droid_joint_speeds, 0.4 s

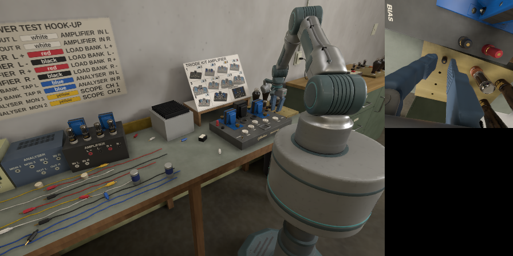R joints 56 55 86 0 38 50, 382 -520 42, 0 -1 -100, 96 -27 1, 26. Torso joints 253. Base. Camera -43 697 589, 61 -62 -49, -74 -67 -7

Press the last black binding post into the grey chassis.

[0.00, 0.09, -0.01, 0.00, -0.08, 0.00, 0.71, 0.000, 0.000, 0.000, 0.000]
